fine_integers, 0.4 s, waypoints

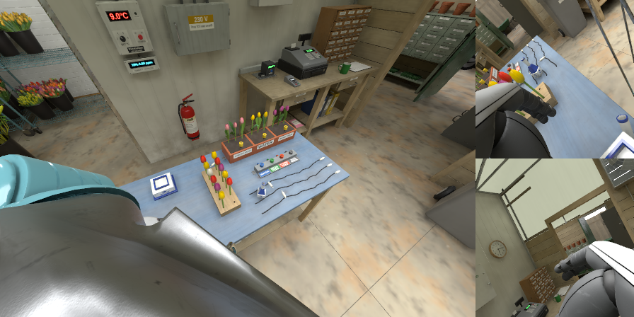R 434 -153 855, 57 79 -22, 81 -51 28, 96, tips 15 -12 123, 21 106 124, 4 106 125. L 57 372 176, -1 -3 -100, -89 46 0, 96, tips 15 9 124, 21 -102 125, 4 -103 125. Base. Head 34 49. Camera 83 44 776, 55 37 -75, 56 -83 0
43436,-15297,85453,-17801,-12577,-16517,9600,1502,-1200,12308,2122,10561,12426,404,10631,12533,5714,37189,17557,16134,-26635,256,9600,1520,946,12376,2116,-10203,12547,412,-10335,12547,0,0,0,5990,8489

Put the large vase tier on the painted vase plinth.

43462,-15300,85445,-17803,-12574,-16515,9600,1500,-1198,12309,2123,10560,12426,403,10630,12534,8631,36702,16269,9704,-29572,152,9584,1525,970,12369,2120,-10327,12537,409,-10416,12581,5,-17,0,5987,8489
